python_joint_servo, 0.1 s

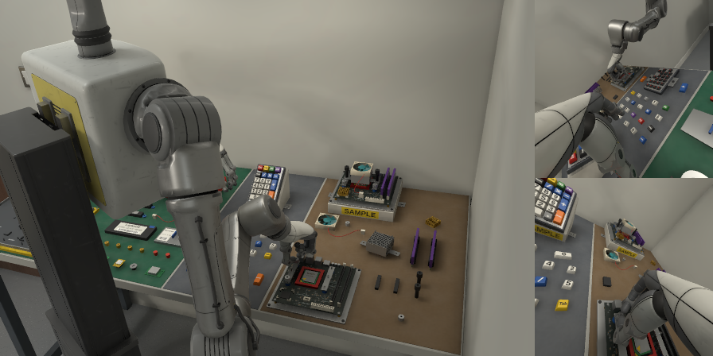R joints -14 24 -46 126 -23 -75 54, 374 -163 41, 2 1 -100, 100 -8 2, 0, tips 17 37 122, 19 60 122, 7 47 75, -11 44 66. L joints 27 72 -65 139 58 -42 -11, 378 193 133, 0 0 -100, -14 99 0, 104, tips 9 10 133, 25 -112 135, 7 -113 135, -11 -113 131. Torso joints 906. Base. Camera -307 -903 880, 54 67 -51, 75 -66 -7
right.servo_j([-0.236, 0.427, -0.805, 2.202, -0.394, -1.309, 0.945])
right.gripper.move(0.000)
right.move_thumb(0.017, 0.037, 0.122)
right.move_index(0.019, 0.060, 0.122)
right.move_middle(0.007, 0.047, 0.075)
right.move_ring(-0.011, 0.044, 0.066)
left.servo_j([0.476, 1.253, -1.130, 2.430, 1.014, -0.729, -0.200])
left.gripper.move(0.104)
left.move_thumb(0.009, 0.010, 0.133)
left.move_index(0.025, -0.112, 0.135)
left.move_middle(0.007, -0.113, 0.135)
left.move_ring(-0.011, -0.113, 0.131)
torso.move(0.906)
base.move(0.000, 0.000, 0.000)

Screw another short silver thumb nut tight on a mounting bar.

right.servo_j([-0.249, 0.176, -0.776, 2.057, -0.684, -1.582, 1.272])
right.move_thumb(0.017, 0.042, 0.121)
right.move_index(0.019, 0.057, 0.122)
right.move_middle(0.007, 0.047, 0.074)
left.servo_j([0.478, 1.251, -1.131, 2.426, 1.016, -0.730, -0.202])
